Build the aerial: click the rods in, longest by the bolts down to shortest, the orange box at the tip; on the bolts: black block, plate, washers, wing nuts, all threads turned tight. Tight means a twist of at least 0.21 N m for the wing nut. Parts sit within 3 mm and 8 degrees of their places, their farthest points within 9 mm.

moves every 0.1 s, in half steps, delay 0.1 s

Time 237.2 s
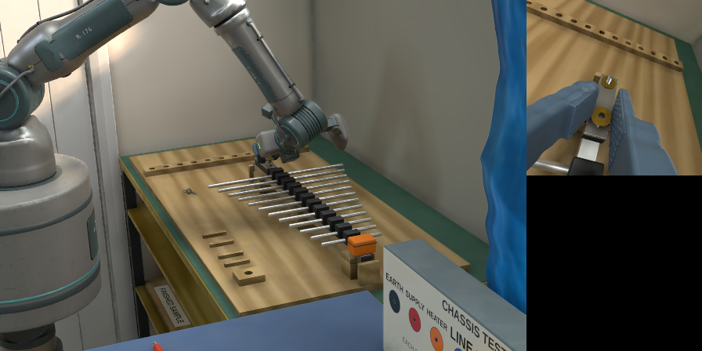C519 R494644720474549583593491535017e452538669

hold
R497500501
R497502501
R497506501
R497506501
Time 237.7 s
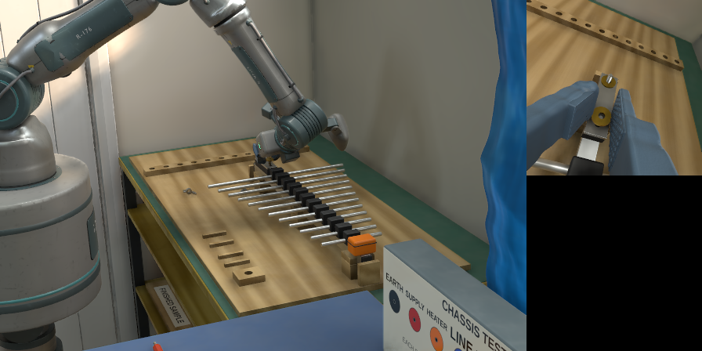C519 R494644720474550583593491535017e452538669

hold
R499500502
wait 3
R497498501500500500507
hold
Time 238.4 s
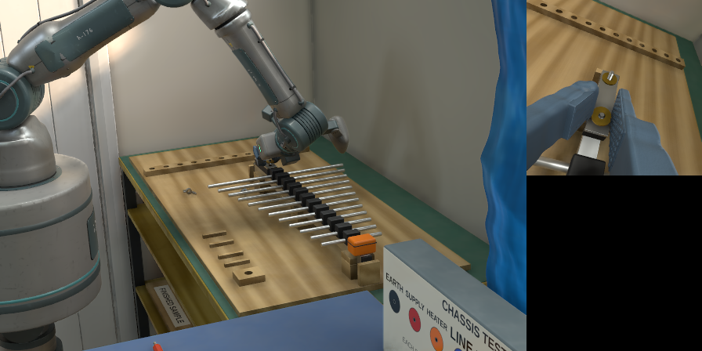C519 R494646720474550583593491535017e453539669

hold
hold
R499486502
R499466502
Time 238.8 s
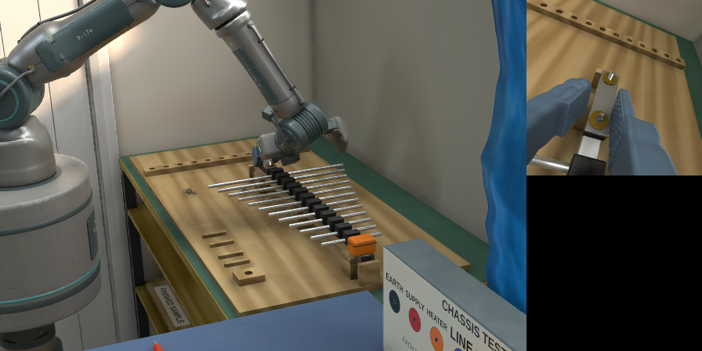C519 R494646720474550583593491535024e453539669

R492454502499492487518
R476458503498478467500
R464474507497466447500
R457494507494458436500
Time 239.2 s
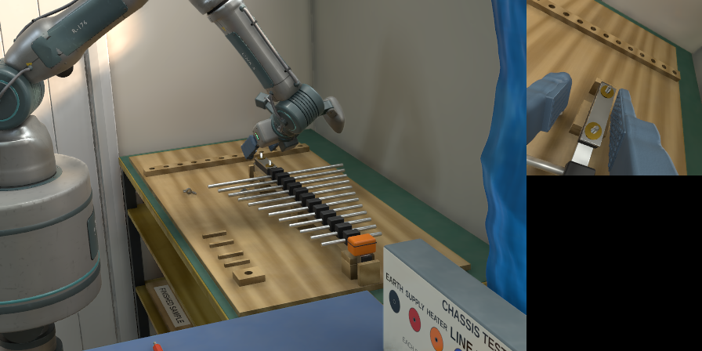C519 R491638721474554580588479543042e449532670

R455508506494452433500
R453514505492446432500
R453514505493444435500
R452512507490442438500
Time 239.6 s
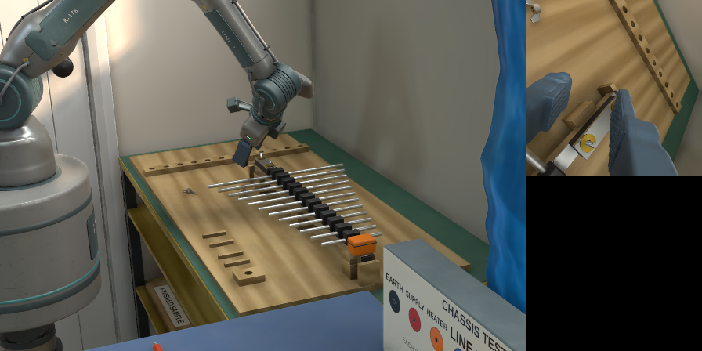C519 R483640722478569569550448569042e440522674

R453514505490440443500
R453512505489436445500
R453512505488434449500
R453510505487432451500
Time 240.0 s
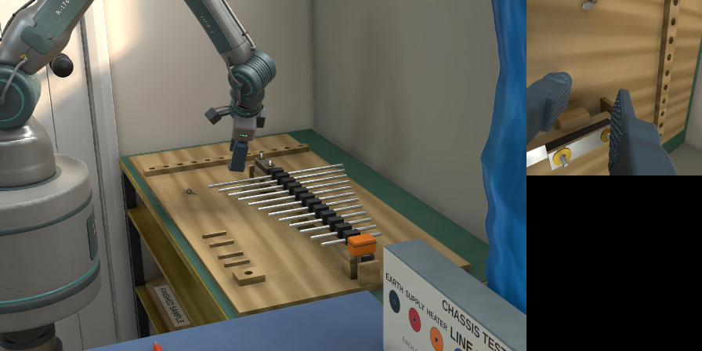C519 R475643723482581556502443582042e432514680

R455512503487430455500
R455512503484428458500
R453512505485428461500
R453512505484426463500
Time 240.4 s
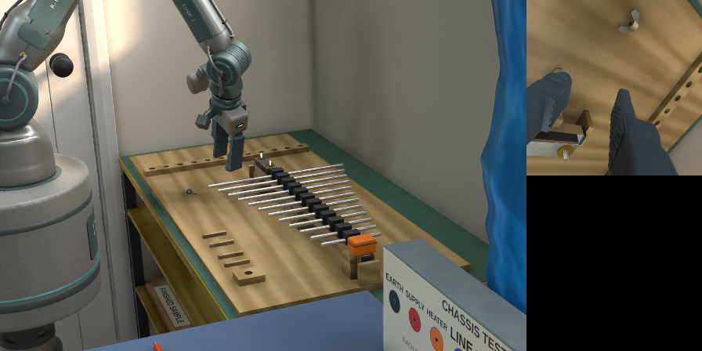C519 R465646724487592538441462571042e423509686

R453512502482424469500
R455510503480424472500
R455510503479422477500
R453510505478422478500
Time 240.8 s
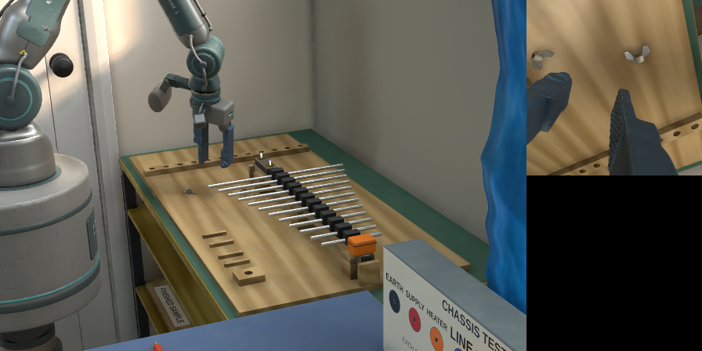C519 R456649725493598520407486533042e416506692

R455514503478424483500
R457520503478428486500
R468528501482444491500
R483536501492470494500
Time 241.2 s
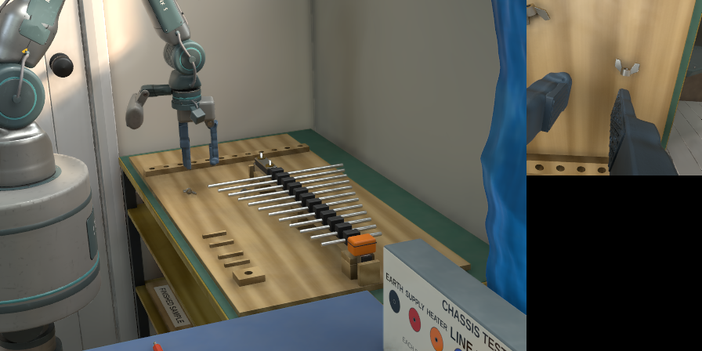C519 R447653726499600503402500482042e411505699

R494532498497490498500
hold
hold
hold
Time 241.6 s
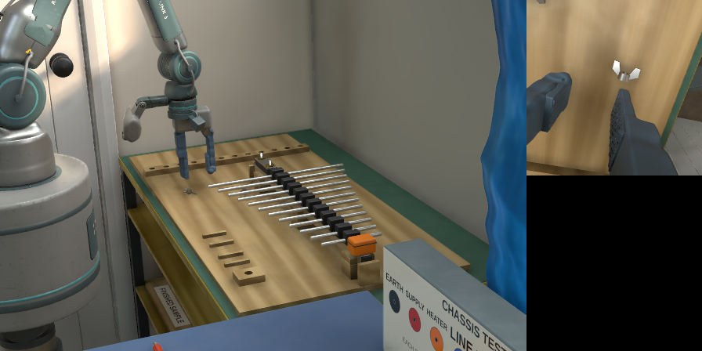C519 R446658726501600500403500474042e413508704

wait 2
R498498499
R498504496
R499516490
R501522488
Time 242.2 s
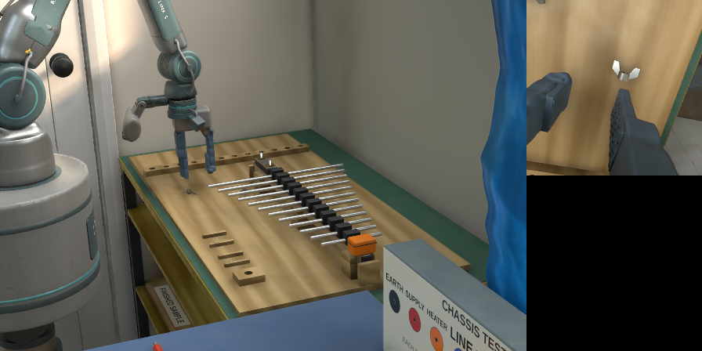C519 R446658726501600500403500474042e413508704

R501522491
R501516496502500501500
R499514497
R498508499500500500500
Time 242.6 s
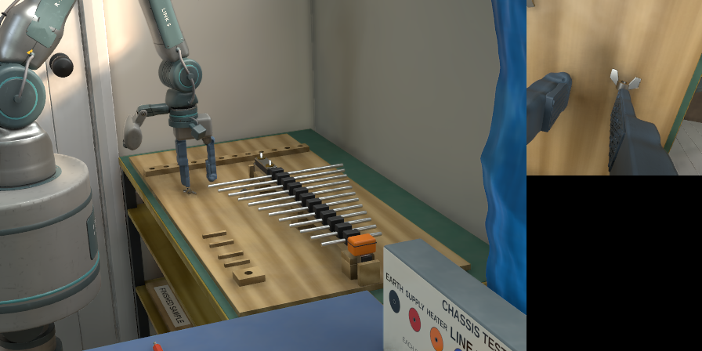C519 R446663725500600500403500474042e417511705

R498506499
hold
hold
R498504503
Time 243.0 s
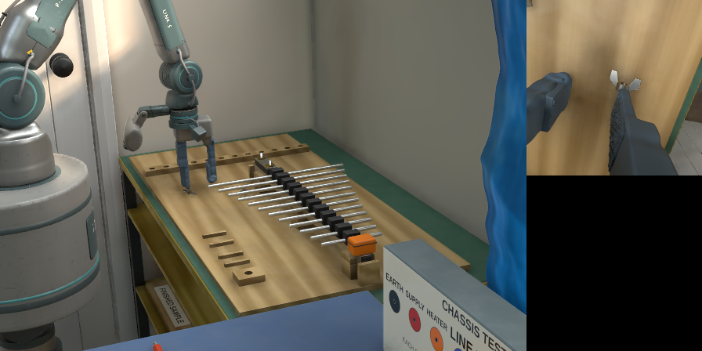C519 R446663725500600500403500475042e417511706

R496502507
R495502511
R493504510
R494506508
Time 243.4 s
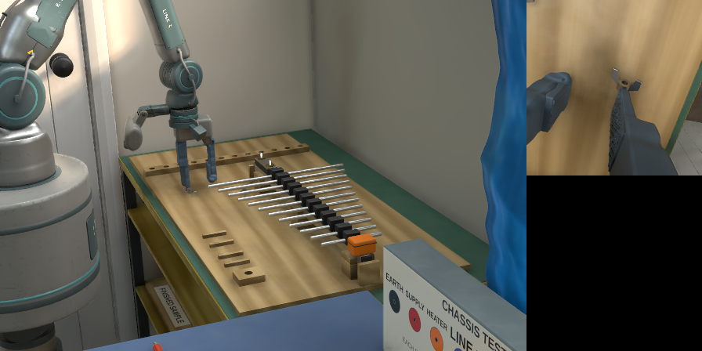C519 R446663726500600500403500474042e417511707

R493506507
R494500508
R494490508
R497474505
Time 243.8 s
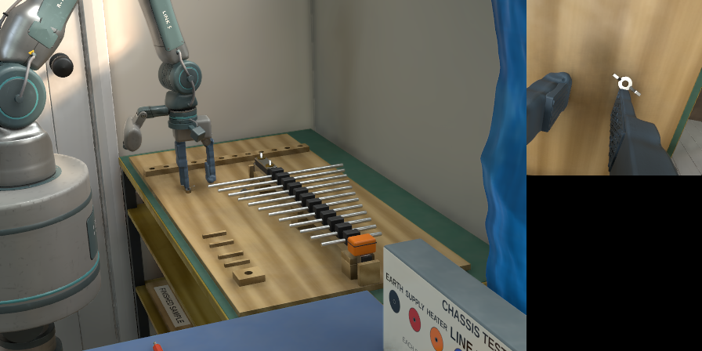C519 R446664728500600500403500475042e417512708

R496464502
R498470499
R498486499
hold
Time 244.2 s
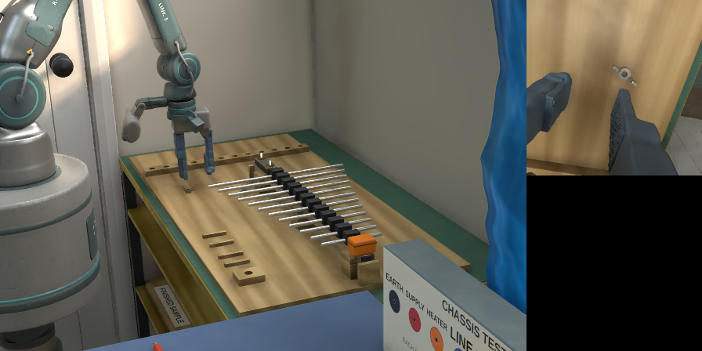C519 R445659729500600500403500474042e413509706

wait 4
R499498497
hold
hold
hold
R497498493500506500495
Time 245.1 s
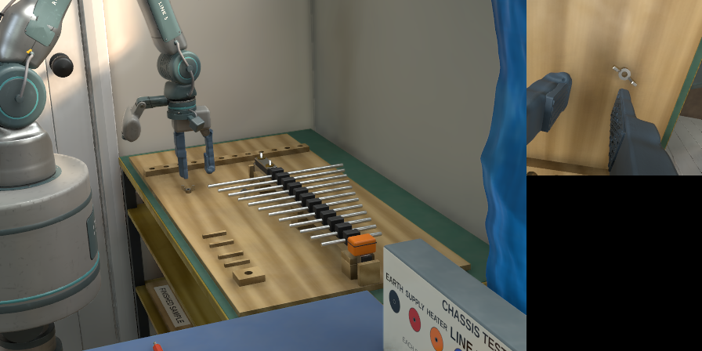C519 R445659729500600500403500474042e413509706

R494500491500512500500
R493500488500518500500
R492502487500520500500
R492502487500520500500
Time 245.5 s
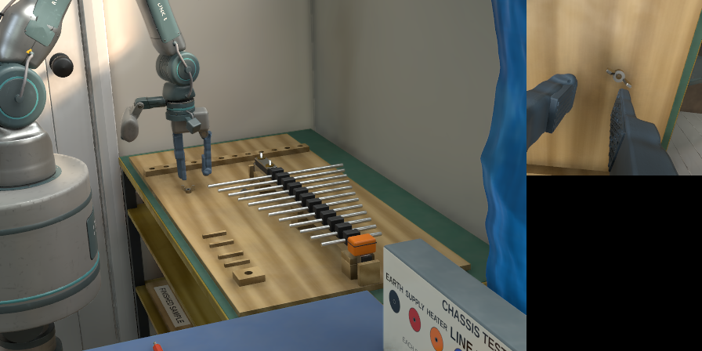C519 R445659728500600500402500481037e413509706

R492502487500520500500
R493502488500520500500
R492502487500520500500
R492502487500520500500
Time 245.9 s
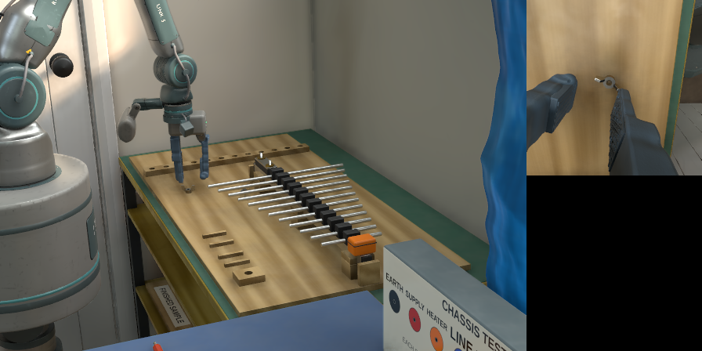C519 R443660726500600500400500497037e413508705

R492502487500520500500
R493506488501518498500
R494512491501514498500
R497520493500508500500
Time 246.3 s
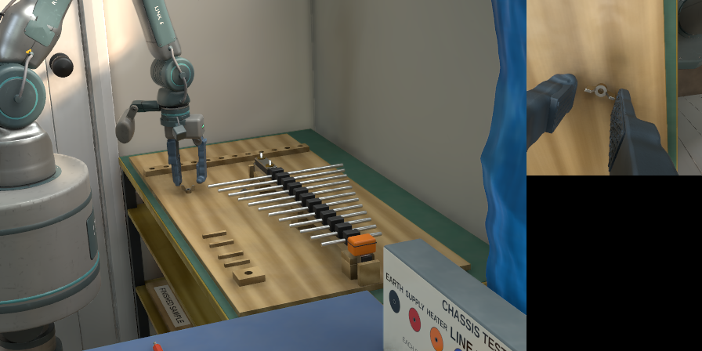C519 R442662724500600500401500511037e414509705

R501526496
R501518498
hold
R498498499
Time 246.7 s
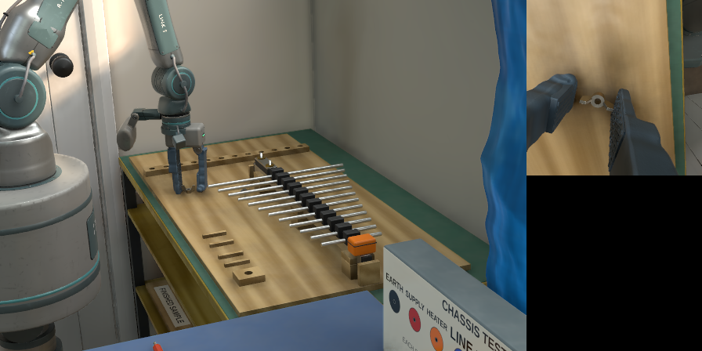C519 R442666723500600500401500513037e417512707

R499498497500500500486
hold
hold
hold
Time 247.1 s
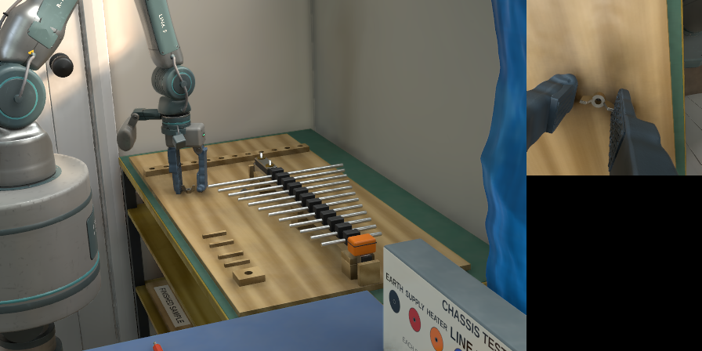C519 R442666723500600500401500513032e417512707

hold
hold
R498498499500500500492
hold
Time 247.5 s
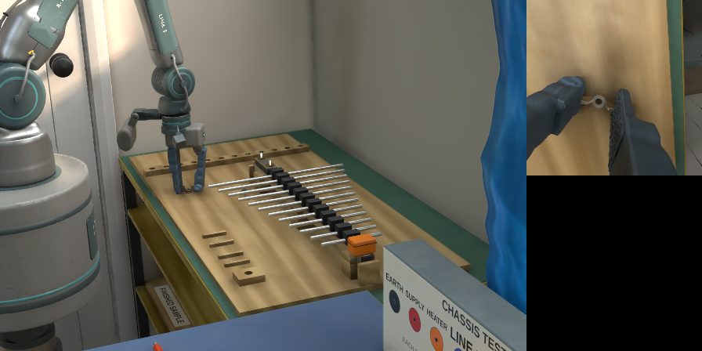C519 R442666723500600500401500513030e417512707

hold
R498476499
R503454499
R519434500501490498500
R541434503500478500500
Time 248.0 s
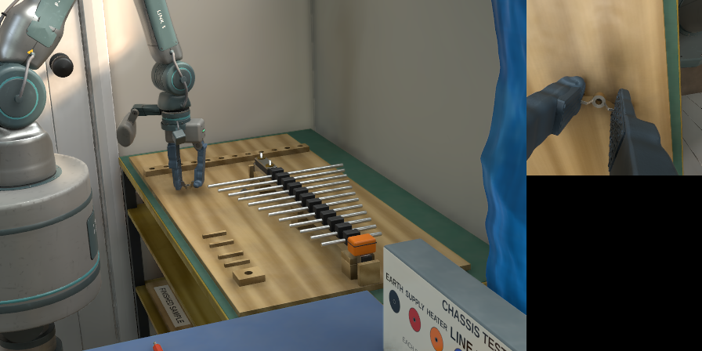C519 R442664723500600500401500513030e415509705

R562442505500468500500
R570456506500464500500
R573462505500462500500
R572464507500460500500
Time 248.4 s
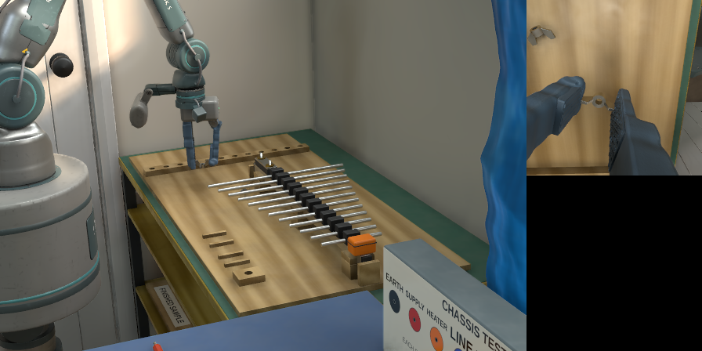C519 R453651724500600500400500493030e412505699

R574464508500460500500
R572464507500460500500
R573464505498462499500
R572464507498462499500
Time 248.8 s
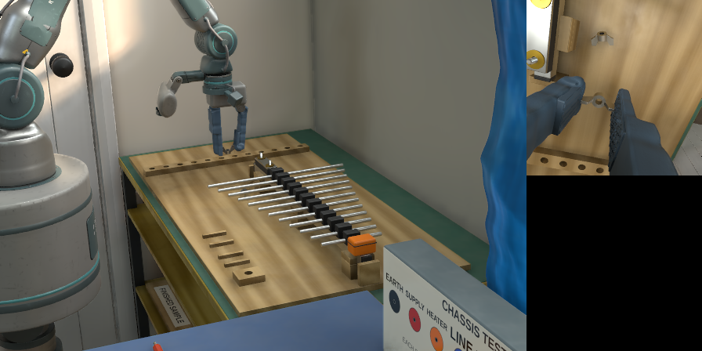C519 R468644726499600500406499466030e415507698

R569472508501464498500
R563482506501466498500
R539506502501478498500
R517524499
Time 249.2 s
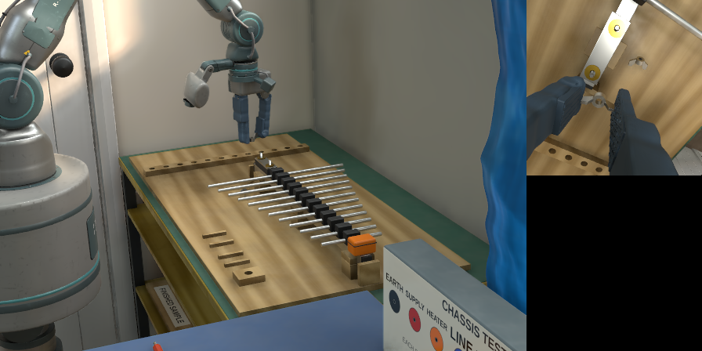C519 R480639727499600500416499446030e420510698

R501524498
R498510499500500500500
hold
hold
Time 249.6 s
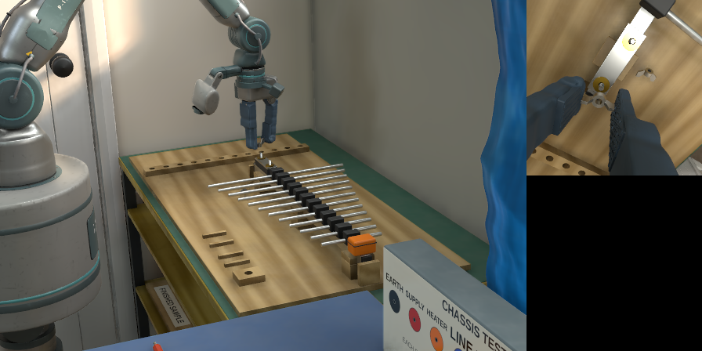C519 R484643727499600500420499440030e423512699

hold
R502504497499500497500
R504512493
R503516495
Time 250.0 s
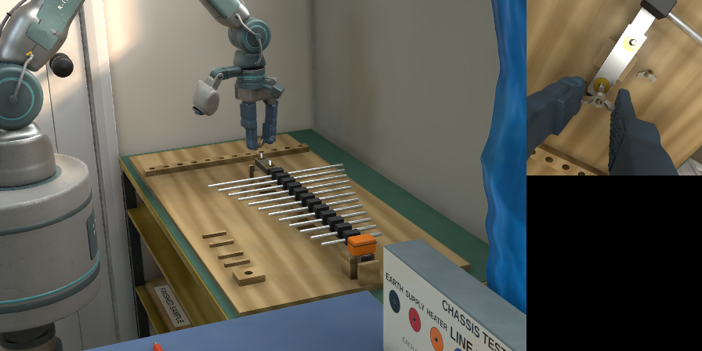C519 R485643727500600499420499440030e423512699

R501512496501502498500
R498506499
R498504499501504498500
R497502501500518500500
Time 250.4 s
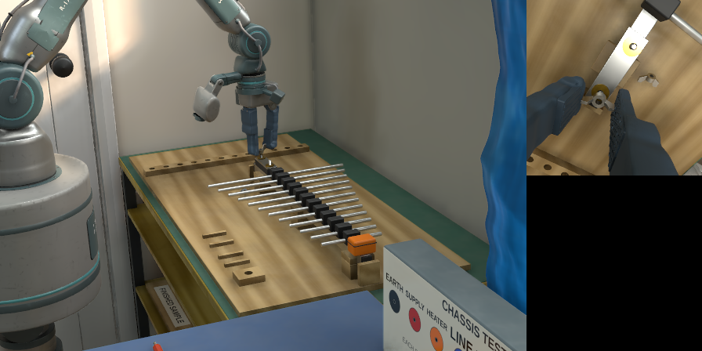C519 R485646727501600500420500441030e425514699

R495504504500538500500
R496506507500556500500
R496502507500566500500
R496500509502572501500
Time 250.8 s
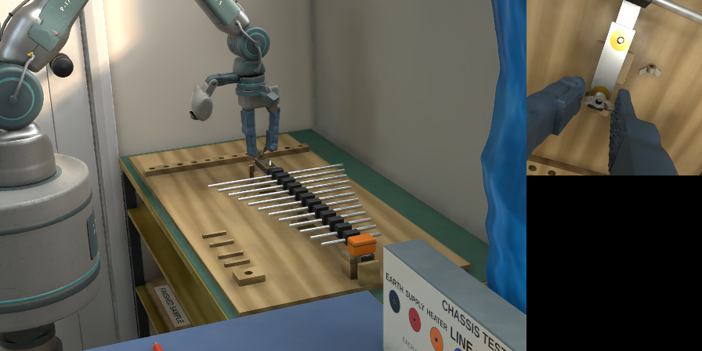C519 R485647728501600499406500466030e425514700

R496500509503572499500
R497500505501548498500
hold
hold
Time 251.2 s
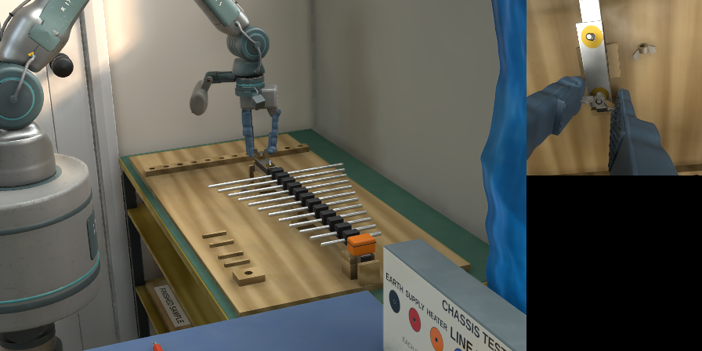C519 R484648729501600500400501506030e425515701

hold
R501502506500548500490
R502508511500598500500
R506508513501626498500
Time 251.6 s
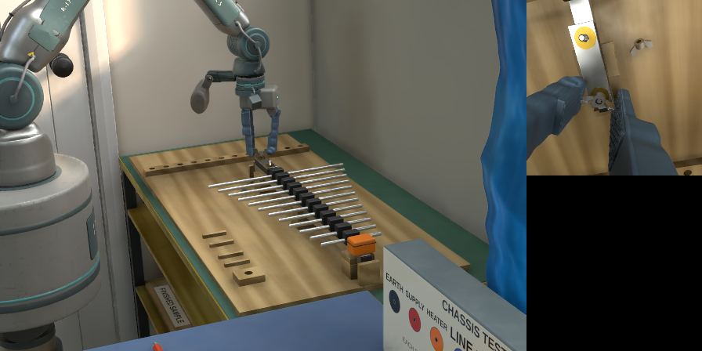C519 R485648730500600499403500526030e425515701

R507508512504626498500
R511508509503628499500
R512508508503628499500
R512508503503628499500
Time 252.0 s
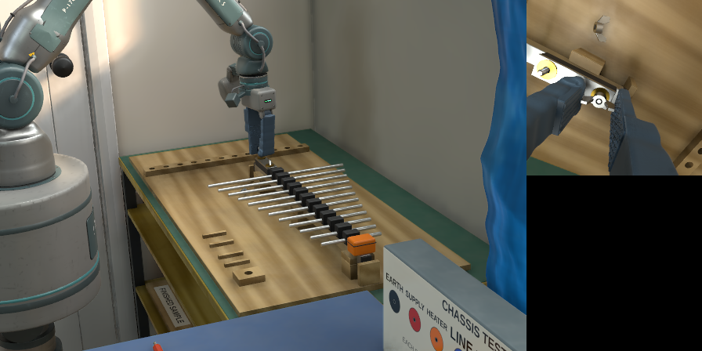C519 R487648733500600499458501591030e426516703

R514508500503628499500
R515508496501628498500
R513508492501628498500
R512508489502628497500
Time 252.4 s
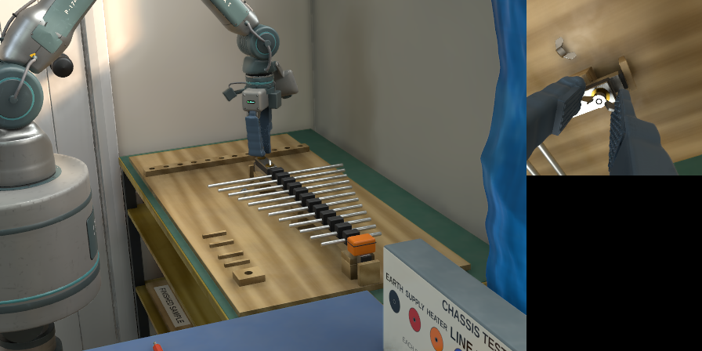C519 R490648733500600499544501590030e428518703

R509508487502628497500
R505508484501628498500
R502508482501628498500
R498508482499628497500
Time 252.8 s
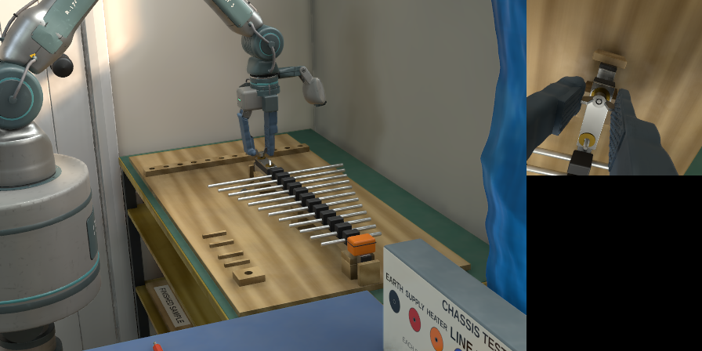C519 R492648730499600500597501523030e430518702

R495508482499628497500
R492508483498628499500
R489508483498622499500
R491508489498580499500
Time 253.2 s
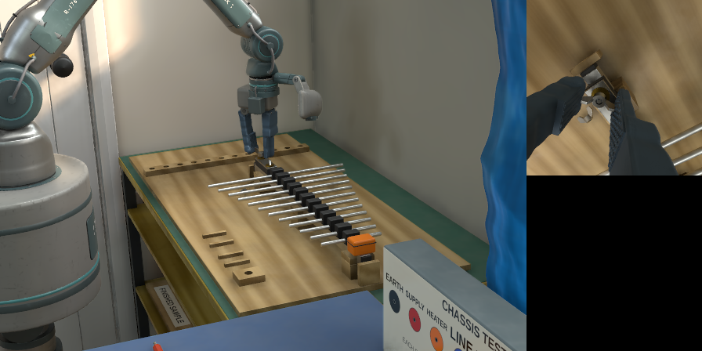C519 R491648727500600501580500440030e429518700

R494508494498534499500
hold
R497508498
hold
R497508498498500499510
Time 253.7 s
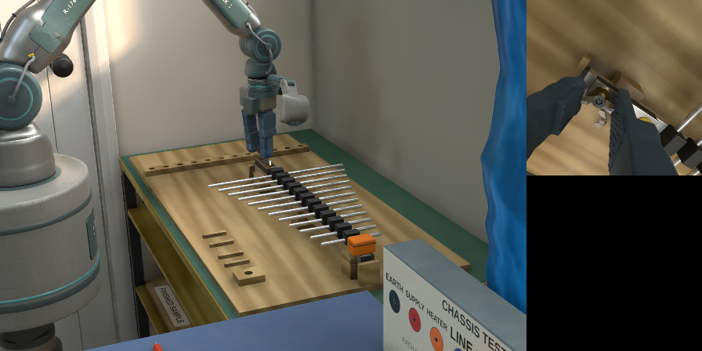C519 R491648727500600501563500422030e429517699

R497508498498500499507
hold
hold
R499494502500476500500
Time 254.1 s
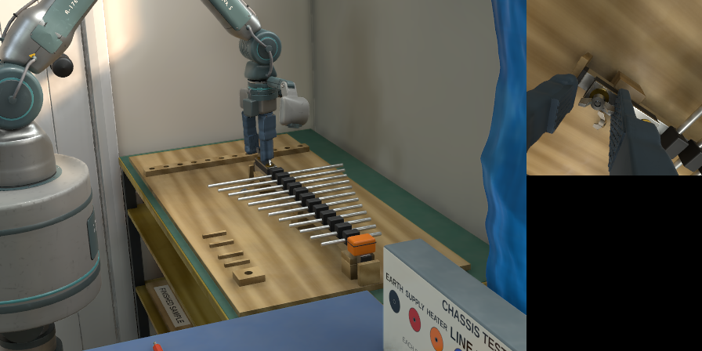C519 R491649726500600500563500422037e429517700

R504490505500434500500
R508488510500398500500
R506490513500384500500
R503496514500384500500
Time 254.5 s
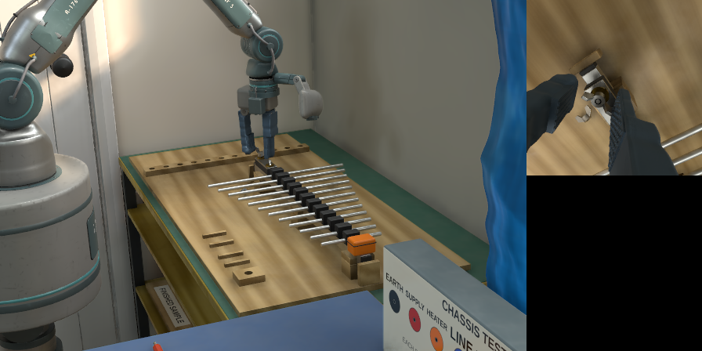C519 R492648728500600500592500461037e429518700

R500498514500384500500
R496498514500384500500
R493498514500384500500
R489498512500384500500
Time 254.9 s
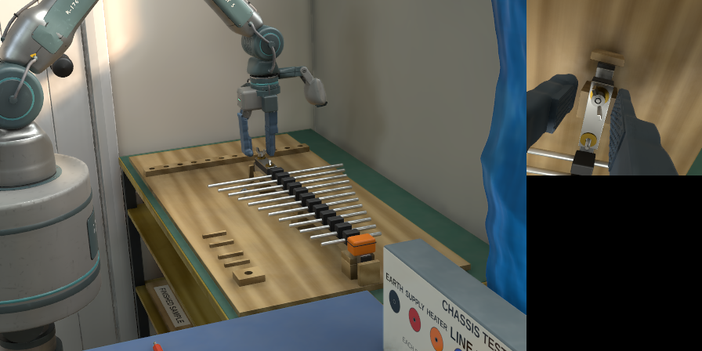C519 R492648731500600500592500539037e429518702

R488498511500384500500
R484496506500384500500
R483496503500384500500
R483496501500384500500
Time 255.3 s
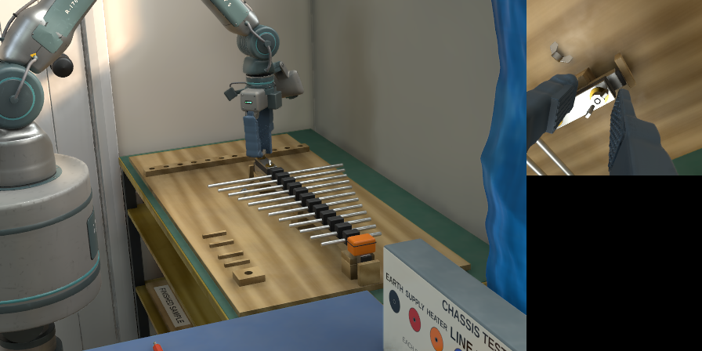C519 R489648733501600499535500594037e428518703

R482498498499384502500
R483498496499386502500
R487498491499386502500
R489498491501408503484
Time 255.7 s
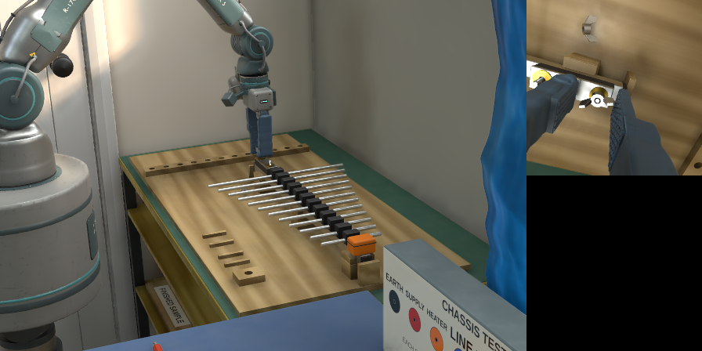C519 R486648733501600499457501590037e426516703

R494498491501450503500
R498498496500486500500
hold
hold
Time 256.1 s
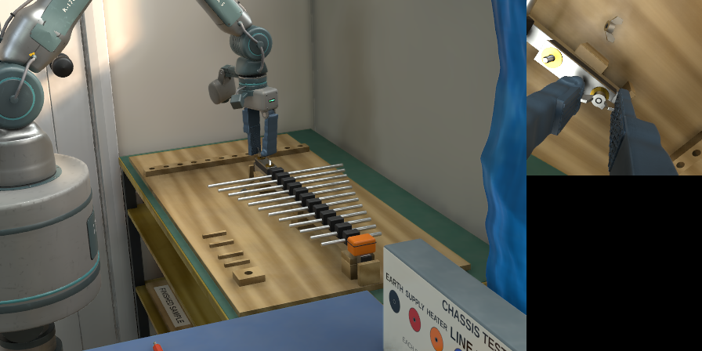C519 R486648732500600500431500572030e426516702

hold
R500496500500524500500
R505496503500566500500
R509496504501602498500
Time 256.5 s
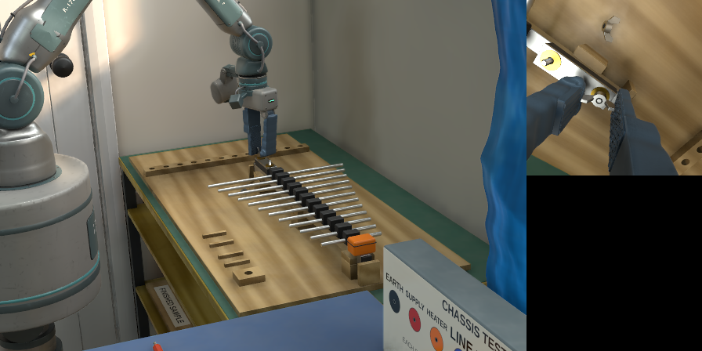C519 R486648732500600500435500576030e426516702

R512496503501614498500
R513496502501616498500
R514496497500616500500
R513496494499616497500
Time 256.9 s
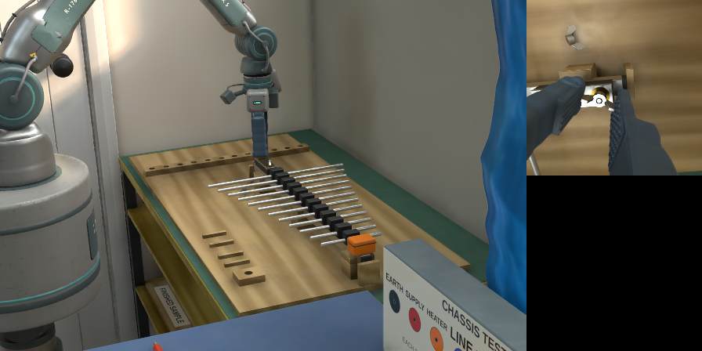C519 R489648733500600500513500599030e428517703

R513496492499616497500
R509496489499616497500
R509498487501616498500
R504498486501616498500
